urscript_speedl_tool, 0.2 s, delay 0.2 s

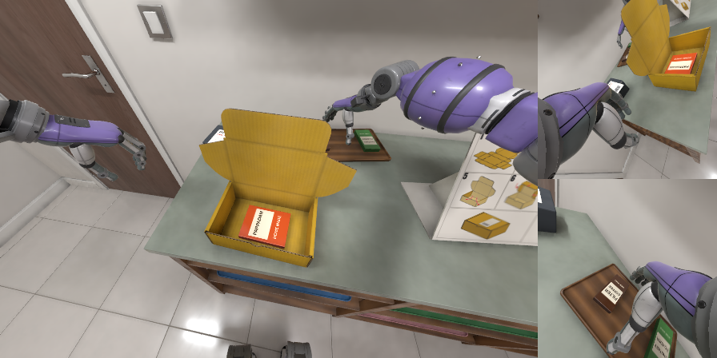R 227 360 514, 0 100 -1, -35 1 94, 96, tips 15 -20 118, 21 114 119, 4 115 120, -12 116 116. L -320 294 273, 0 100 0, -76 0 -64, 39, tips 15 -20 124, 21 -74 125, 4 -74 125, -13 -75 122. Base. Head 0 50. Camera 1317, 0 77 64, 100 0 0

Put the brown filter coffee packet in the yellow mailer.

speedl(in_tool([0.031, 0.062, 0.020, -0.02, -0.03, 0.09]), a=5) # right
rq_move(0) # right
set_thumb([0.000, 0.022, 0.003]) # right
set_index([0.000, -0.012, 0.001]) # right
set_middle([0.000, -0.006, 0.001]) # right
set_ring([0.000, 0.000, 0.000]) # right
speedl(in_tool([0.000, 0.000, 0.000, 0.00, 0.00, 0.00]), a=5) # left
rq_move(150) # left
set_thumb([0.000, 0.000, 0.000]) # left
set_index([0.000, 0.000, 0.000]) # left
set_middle([0.000, 0.000, 0.000]) # left
set_ring([0.000, 0.000, 0.000]) # left
set_base([0.000, 0.000, 0.00])
set_head([0.00, 0.00])
